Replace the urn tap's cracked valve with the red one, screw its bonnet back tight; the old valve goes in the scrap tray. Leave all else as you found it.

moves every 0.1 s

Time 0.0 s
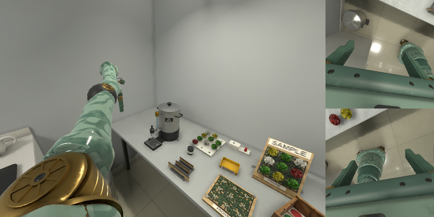C525 R617612240500600499558499418110e608538171 L426580423500600500578500437110e444536354 E555525

hold
hold
L498500500
L495500500501499501500
L491501500501498501500
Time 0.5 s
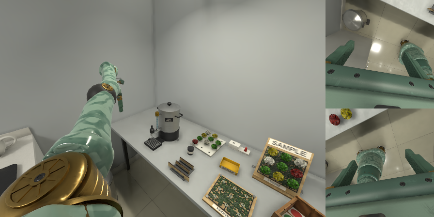C525 R617612240500600499558499418110e608538171 L425580423499600500579501438110e444536354 E555525

L489501500502497501500
L485501500502497502500
L482500500503497502500
L478499500504496503500
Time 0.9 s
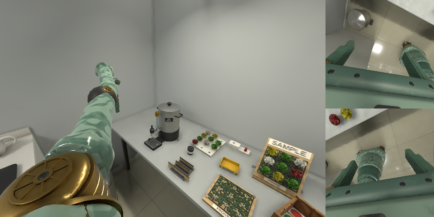C525 R617612240500600499558499418110e608538171 L418580423497600504581505442110e444538354 E555525

Re499500500 L476498500505496504500e501513501
L474496500506496505500e498515501
L471492500507496506500e498514501
L469487500508496508500e497512501
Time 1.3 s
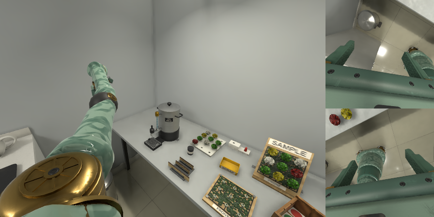C525 R617612240500600499558499418110e608537171 L407578424489599512584516448110e444544354 E555525

L467483500509497510500e497515499
L467476501510498513500e495516498
L468467502511499517500e496515498
L473456504512501523500e498516499
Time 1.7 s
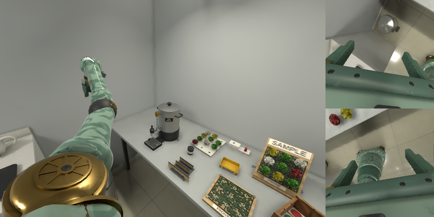C525 R617612240500600499558499418110e608538171 L393567424468591526579541454110e442550354 E555525

L482444507513504529500e498518498
L499433512513508535500e498518498
L521428517513512539500e498519497
L547432521512517541500e496520496
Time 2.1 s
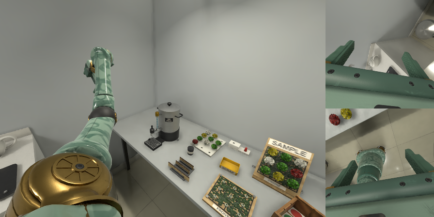C525 R617612240500600499558499418110e608538171 L396539430434558548541581458110e441557353 E555525

L574443523511523542500e494523494
L600462522508529542500e493523493
L624489518504535541500e491522492
L643520508501540541500e488522490
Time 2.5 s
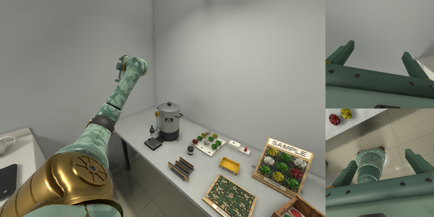C525 R617612240500600499558499418110e608538171 L433526437437517576479590462110e438565351 E555525

L648540492502541540500e486518490
L632532477512537535500e487508493
R499499499 L607502469526533525500e488495497
L591480462535533518500e489485500
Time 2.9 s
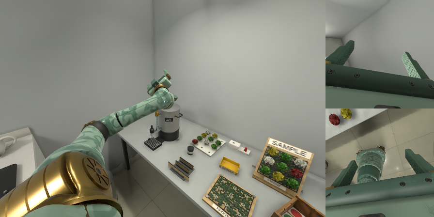C525 R617612240500600499558499418110e608537171 L492534428489472595425565511110e434569348 E555525

L588480452535537516500e488479501
L592494441530541521500e489480501
L589505437524539529500e493484501
L580507439521531533500e499490502
